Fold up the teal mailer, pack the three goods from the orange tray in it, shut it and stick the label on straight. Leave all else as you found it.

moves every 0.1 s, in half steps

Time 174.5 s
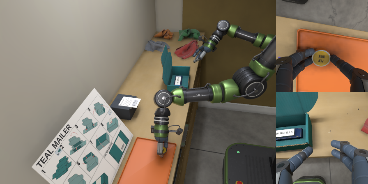C535 R574677580439577519526497596040t500471645i512527646m488528647e686645542 L507699418500600500477500403034t500526645i512476647m488474646e597635441

Lm500507499
hold
hold
L504472502501500503500
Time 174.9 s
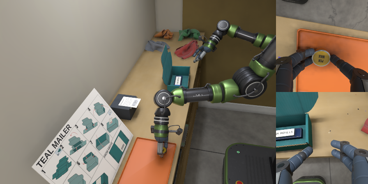C535 R574677580439577519526497596040t500471645i512527646m488528647e686645542 L507699418500600500477500403034t500525645i512476646m488474647e597635441

L506448507t500491498m500508498
L521434536503500508500
L539436570503500512500
L552442598504500515500
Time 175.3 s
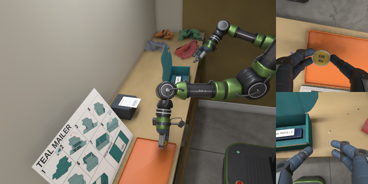C535 R574677580439577519526497596040t500471645i512527646m488528647e686645542 L509689423496600501477500403033t500525645i512476646m488474647e602638443

L556444609504500515500
L557446611504500515500
L558448609504500515500
L558448609504500515500
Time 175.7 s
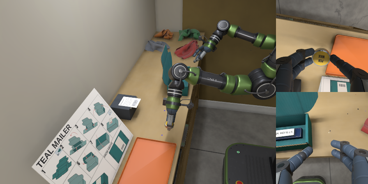C535 R574677580439577519526497596040t500471645i512527646m488528647e686645542 L519680442486599503477500403033t500525645i512476646m488474647e615642447

L556452610504500515500
L547468615503500512500
L538486620504500511500
L532500624503500508500
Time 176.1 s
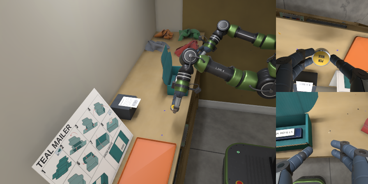C535 R574677580439577519526497596040t500471645i512527646m488528647e686645542 L527674462478597504477499403033t500525645i512476646m488474647e622644450

L529504625503500508500
L529504625503500508500
L530504623503500508500
L530504623503500508500
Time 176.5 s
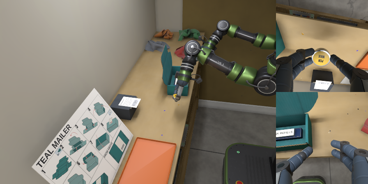C535 R574677580439577519526497596040t500471645i512527646m488528647e686645542 L532675484473596505478499403033t500525645i512476646m488474647e623644455

L530506623504502506500
L526506623504502506500
L524506623
L521506624503500503500
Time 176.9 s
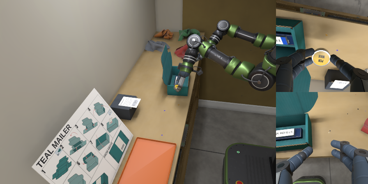C535 R574677580439577519526497596040t500471645i512527646m488528647e686645542 L536676505469595507477499403033t500525645i512476646m488474647e621642463

L521506624
L519506625503500503500
L517508624
L516510621
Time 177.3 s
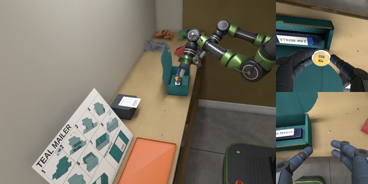C535 R574677580439577519526497596040t500471645i512527646m488528647e686645542 L539677527467594507477500403033t500525645i512476646m488474647e616638474

L515514612500500496500
L513526589499500488500
L509540563496500479500
L501554536494502469500
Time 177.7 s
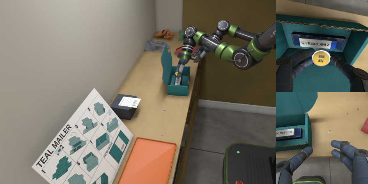C535 R574677580439577519526497596040t500471645i512527646m488528647e686645542 L542682544473596506478499403033t500525645i512476646m488474647e611630488

L497556516493502462500
L497546503495500472500
L499530497
L502516496500500496500
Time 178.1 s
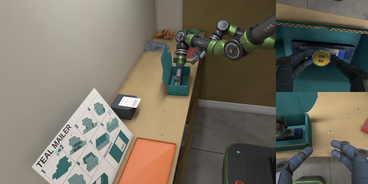C535 R574677580439577519526497596040t500471645i512527646m488528647e686645542 L541691547490599502477500403033t500525645i512476646m488474647e603622494

hold
hold
hold
hold
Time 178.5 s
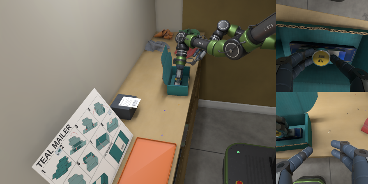C535 R574677580439577519526497596040t500471645i512527646m488528647e686645542 L542692547490599502477500403033t500525645i512476646m488474647e603622495

hold
hold
L502498496
L501498494
hold
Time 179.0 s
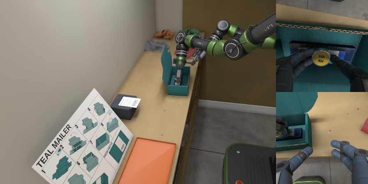C535 R574677580439577519526497596040t500471645i512527646m488528647e686645542 L541692546490599502477500403033t500525645i512476646m488474647e603622495

hold
L501498498
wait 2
Lt500496499i500503499m500504499
Lt500501500i500501500m500501500
Lt500502500i500499500m500498500
Lt500502500i500497500m500497500
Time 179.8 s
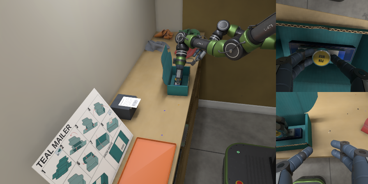C535 R574677580439577519526497596040t500471645i512527646m488528647e686645542 L541692546490599502477500403036t500527646i512475646m488473647e603622494

Lt500503500i500496500m500496500
Lt500507500i500493500m500494500
Lt500506500m500496500
hold
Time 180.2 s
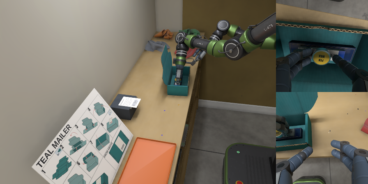C535 R574677580439577519526497596040t500471645i512527646m488528647e686645542 L541692546490599502477500403047t500533646i512469646m488468647e603622494

hold
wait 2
L502496496
L503482497501500507500
L507462494504500520500
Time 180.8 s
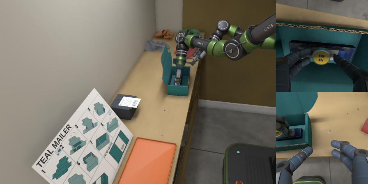C535 R574677580439577519526497596040t500471645i512527646m488528647e686645542 L541691546489599502477500403050t500534646i512467646m488467647e603623494

L512442492508500532500
L512430488510500537500
L509440489509500533500
L503462493
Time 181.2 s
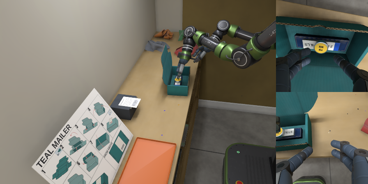C535 R574677580439577519526497596040t500471645i512527646m488528647e686645542 L543680545471595507477500403050t500534646i512467646m488467647e612631487

L500486496502500510500
hold
hold
hold
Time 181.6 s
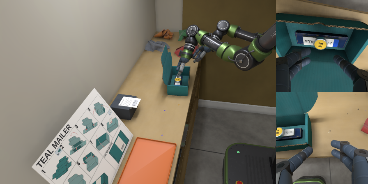C535 R574677580439577519526497596040t500471645i512527646m488528647e686645542 L542679545467594508477500403050t500534646i512467646m488467647e613632486

Rt500505500i500496500m500495500 L509486489513492506500t500497500i500502500m500503500
L515474481527486512500t500488497i500509498m500510498
Rt500505500i500496500m500495500 L519464471536482516500t500495499i500503500m500504499
Rt500501500i500499500m500499500 L520462470540480518500t500501500m500499500
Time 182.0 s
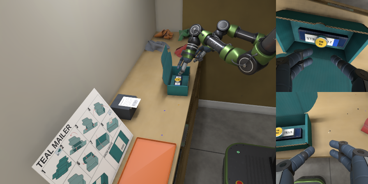C535 R574677580439577519526497596031t500476645i512524646m488523647e686645542 L544676543461590517483511402036t500526644i512473645m488473646e617636480

Rt500508498i500494499m500494499 L520460470538480517500i500497501
Rt500501500i500498500m500498500 L520460470538478517500t500503501
Rt500507498i500495499m500494499 L520458470539476515500
Rt500498501i500500501m500501500 L523456469540476514500
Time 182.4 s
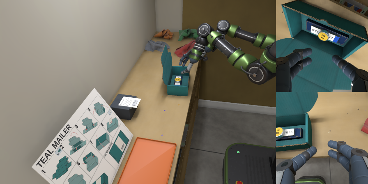C535 R574677580439577519526497596023t500480645i512520646m488520646e686645542 L547668538449580531493533406044t500531645i512470646m488470646e624641469

L524454467539476511500
L521452468540474509500
L514450473538472508500
L505450480539472506500
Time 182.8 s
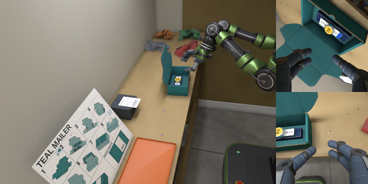C535 R574677580439577519526497596026t500479645i512521647m488521646e686645542 L550660533439568540505554416044t500531645i512470646m488470646e630644460

L496450489537472506500
R495500496 L488450492538472504500
R465504480501500503500 L483448499538470504500
R432510461502498505500 L478450499537470501500
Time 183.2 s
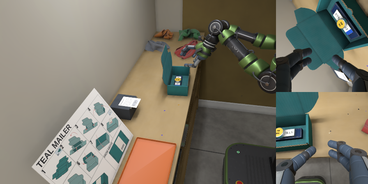C535 R572678579439577519526497596026t500478645i512521647m488521646e685645543 L548651532430556543516572432044t500531645i512470646m488470646e631645458

R416520453501498507500 L471458502536468499500
R420526460 L461468504533466495500
R437536478 L452480509530464492500
R453542492 L446490513526462490500
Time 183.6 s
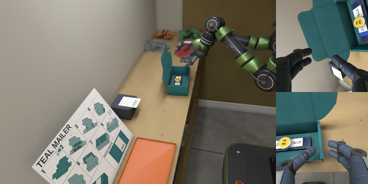C535 R558682573436575519526497597026t500478645i512521647m488521646e678646548 L541645533422550538530583453044t500531645i512470646m488470646e627644461

R464548501 L441498515525462487500
R470546504 L438502516524462486500
R480534504 L436504515523462484500
L436506515520462485500
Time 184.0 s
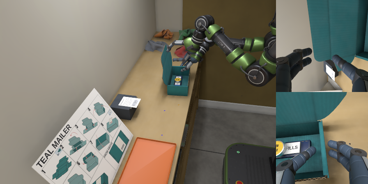C535 R552690573436575519526497597026t500478645i512521647m488521646e673646550 L530645536419552527545585474044t500531645i512470646m488470646e619641468

L441518515515470487500
L450532513510482492500
L471546507
L487548501503498499500
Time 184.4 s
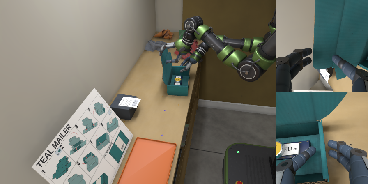C535 R552691574436575519526498597026t500478645i512521647m488521646e673646550 L521650538419555519554583487044t500531645i512470646m488470646e613637473

L499534497
hold
L503504499
hold
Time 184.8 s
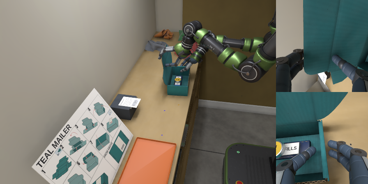C535 R552691573436575519526498597026t500478645i512521647m488521646e673646550 L520655538419555519554583488044t500531645i512470646m488469646e614638472

hold
R501498498 Lm500501500
hold
R500498496 Li500501500
R500498496
R500498496
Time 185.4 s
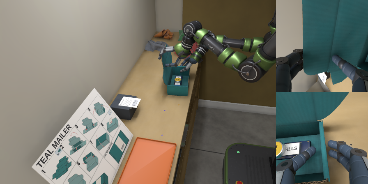C535 R552691573436575519526498597026t500478645i512521647m488521646e673646550 L521655538419555520554583487044t500531645i512470646m488470646e614638472

hold
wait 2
Rt500505500i500495500m500496500 Lt500495500
Li500499500m500499500
Rt500505500i500495500m500496500 Lt500495500
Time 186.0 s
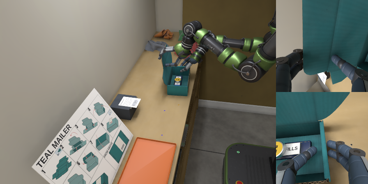C535 R552691573436575519526498597020t500482645i512518647m488519646e673646550 L521655538419555520554583487042t500529646i512469647m488469646e614638472

Rt500505500i500495500m500496500 Lt500495500
Rt500505500i500495500m500496500 Lt500495500
Rt500505500i500500499m500496500 Lt500495500
Rt500505500i500501499m500496500 Lt500494500
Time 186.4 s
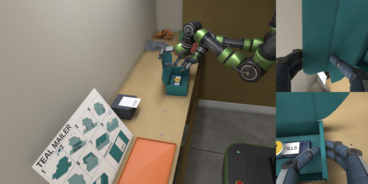C535 R552691573436575519526498597010t500487645i512515647m488514646e673646550 L521655538419555520554583487039t500525646i512468647m488468647e614638472

Rt500505500m500496500 Lt500494500
Rt500501500i500499500m500499500 Lt500494499
Rt500510495i500492498m500493497 Lt500493499
Rt500519489i500484494m500485493
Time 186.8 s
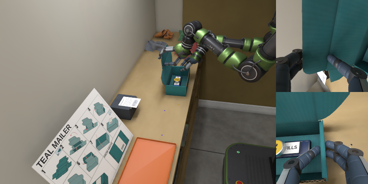C535 R552691573436575519526498597007t500490646i512514646m488513647e673646550 L521655538419555520554583487035t500520646i512468647m488468647e614638472

Rt500525484i500480491m500480490 Lt500494500
Rt500523486 Lt500494500
Rm500480491 Lt500494500
Ri500481492 Lt500493499
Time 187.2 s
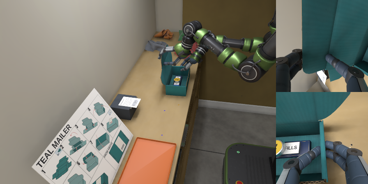C535 R551691573436575519526497597004t500492644i512513646m488512646e673646550 L521655538419556520554583487032t500516647i512468647m488467647e614638472

Lt500492499m500501500
Lt500492499
Lt500492499
Lt500493497i500504499m500504499
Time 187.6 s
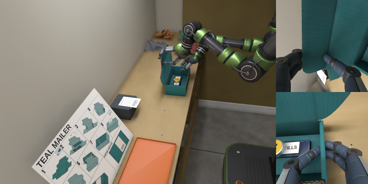C535 R551691573436575519526497597004t500492644i512513646m488512646e673646550 L521655538419556520554583487028t500512647i512468647m488467647e614638472

Lt500484491i500512497m500513497
Lt500475485i500520495m500521495
Lt500475485i500521495m500522495
L503500497t500482490i500518496m500519495
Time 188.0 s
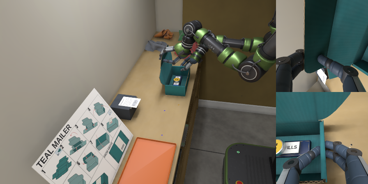C535 R552691573436574519526497597004t500491644i512512646m488511645e673646550 L521654538419556520554583487004t500498639i512477644m488476645e614638472

L506502496t500488494i500516495m500517495
L510500493t500488495i500516495m500517495
L513502495i500516495m500517495
L514502493i500516495
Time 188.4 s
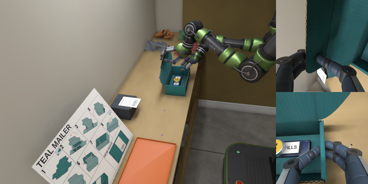C535 R551691573436575519526497597004t500491644i512512646m488512646e673646550 L522654538419556520554583487001t500497640i512479645m488478645e615638471

L514502493
L519500493t500487494i500518494m500518494
L527498493
L537496490
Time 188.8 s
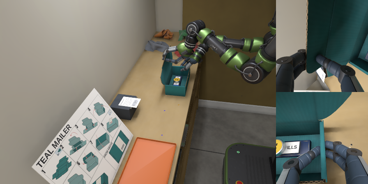C535 R551691573436575519526497597004t500491644i512513646m488512646e673646550 L525654537419555520554583487000t500496641i512480645m488478645e616639470

L542496488
L542496488t500485491i500518493m500519493
L542496490501500503500
L542498490
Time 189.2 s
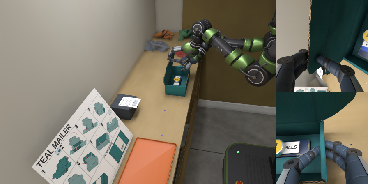C535 R552691573436575519526497597004t500492644i512513646m488512646e673646550 L532653535419555520554583487000t500496642i512482645m488480645e621641467

L542500490500500504500
L542502490502500505500
L537502490502500510500
L530504492503500508500
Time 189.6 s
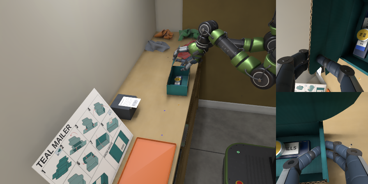C535 R552691573436575519526498597004t500492644i512512646m488512646e673646550 L539654534417553520551585488000t500496641i512482645m488481645e626643463

hold
hold
Lt500485492i500518493
hold
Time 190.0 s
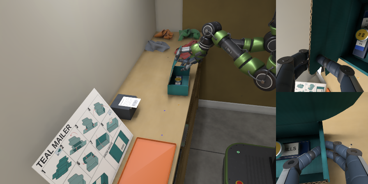C535 R552691573436574519526497597004t500492644i512512646m488512646e673646550 L541654533416551520550586489000t500496642i512482645m488481645e628644461

hold
R502498486499502502500 L499498487499502502500
R502498470499504502500 L496498474499506502500
R503498460500506500500 L492498464
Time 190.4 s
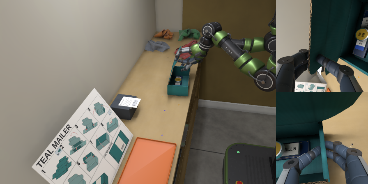C535 R552691571436574519527498596004t500492644i512512646m488512646e674646550 L540654532416551521549586488000t500496642i512481645m488481645e628644460

R503498455500508500500 L491498461502508501500
R502498457500508500500t500522488i500480491m500479490 L491498461502508501500
R502498457500508500500 L493500462502508501500
R502498457500508500500 L492498464500508500500
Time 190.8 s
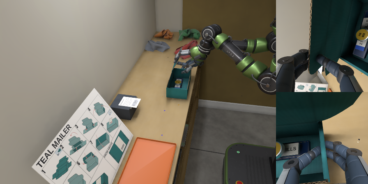C535 R552691564437574523531497595004t500492644i512512646m488512646e677646549 L538654525418551525549586486000t500496642i512481645m488481645e630645456

R503498460500508500500 L491500465501508503500i500519491
R502498470 L489502475504504515500
R500498485499502502500 L489506491508500530500
L484512502511498538500
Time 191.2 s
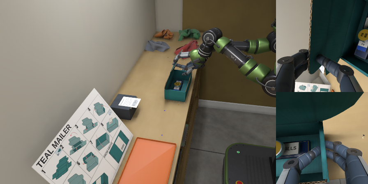C535 R552691559438574525535497594004t500492644i512512646m488512646e678646549 L536654521415545528542590486000t500496642i512482645m488481645e634646452

L477516507513500539500
R503498499 L472522509512500536500t500486492m500519492
L469526510512500536500
L469528510511500538500
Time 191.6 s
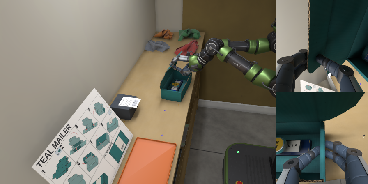C535 R552691559438574525535498594004t500491644i512513646m488511646e678646549 L531657522408523531522597493000t500495642i512481645m488479646e638646447

L472534509511500538500
L473540507510500535500t500489493i500520491m500521491
L473542507510500531500
L473544507509500528500
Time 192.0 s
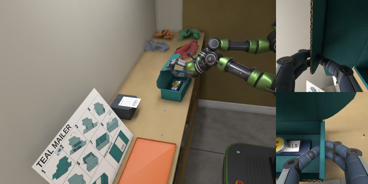C535 R552690559438574525535498594004t500491644i512513646m488511645e678646549 L526661524405500532500600500000t500495642i512481644m488481645e640646446

L475542506507498523500
L484532502504498515500t500487493i500519493m500517493
L492518499
L498510495500500500500
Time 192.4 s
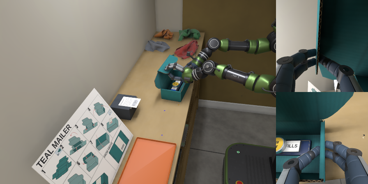C535 R552690559438574525535498594004t500491644i512513646m488511645e678646549 L523666526406487531488599504000t500497643i512482644m488482644e638646447

hold
hold
hold
Lt500485491
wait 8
L501500498500500500500
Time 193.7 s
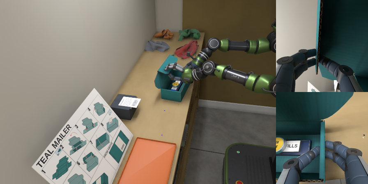C535 R552690559438574525535498594004t500491644i512513646m488511645e678646549 L523666526406487532488599504000t500497643i512482644m488482644e638646447

hold
L501500498
hold
hold
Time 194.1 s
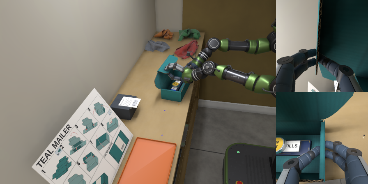C535 R552690559438574525535498594004t500491644i512513646m488511645e678646549 L523665526406487532488599505000t500497643i512482644m488482644e638646447

L503498499500500500500
hold
hold
hold
